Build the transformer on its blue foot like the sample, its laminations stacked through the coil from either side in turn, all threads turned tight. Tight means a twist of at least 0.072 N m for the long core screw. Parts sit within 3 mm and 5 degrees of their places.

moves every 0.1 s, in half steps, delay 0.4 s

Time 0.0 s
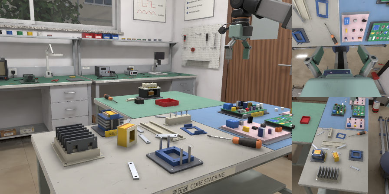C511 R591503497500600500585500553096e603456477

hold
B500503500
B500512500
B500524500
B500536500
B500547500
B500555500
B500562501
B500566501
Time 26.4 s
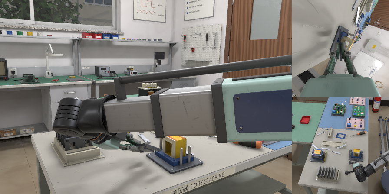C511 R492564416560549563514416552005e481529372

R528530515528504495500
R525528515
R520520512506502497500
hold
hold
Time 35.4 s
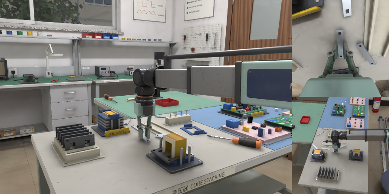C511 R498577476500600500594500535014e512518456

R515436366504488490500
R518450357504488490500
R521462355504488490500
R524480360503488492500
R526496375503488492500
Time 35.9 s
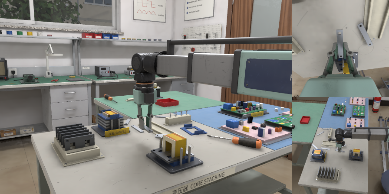C511 R499562462503600502592496540014e512506441

R529518400503490492500
R531536426502492493500
R532556455500494494500
R533566477501494496500
R530564493
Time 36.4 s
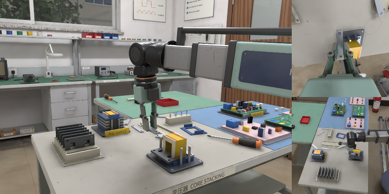C511 R503555434509599506587489547014e515500413

R524552502
R514534506
R507518504
hold
hold
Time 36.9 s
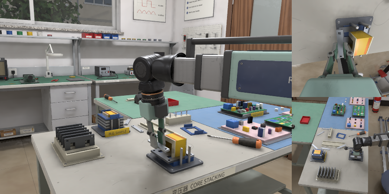C511 R509565424513599508584485551014e520509402

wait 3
R500506500
R500512500
R500512500
hold
hold
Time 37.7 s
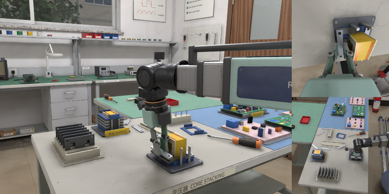C511 R511570425513599508584484551014e521513403

hold
R500500500500500500510
R500500500500500500505
hold
hold
hold
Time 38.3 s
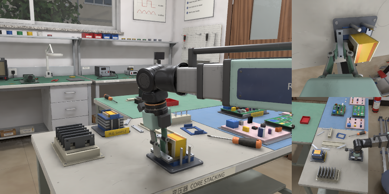C511 R511571425513599508584484551014e521514403

hold
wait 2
R499488499
R494478497
R485476490497500506500
R473484484493500513500
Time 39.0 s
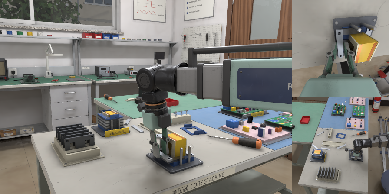C511 R511571425513599508584484551020e521514403

R465494478488500517500
R464504477488500517500
R471524481491500511500
R485542490496500507500
R500540500
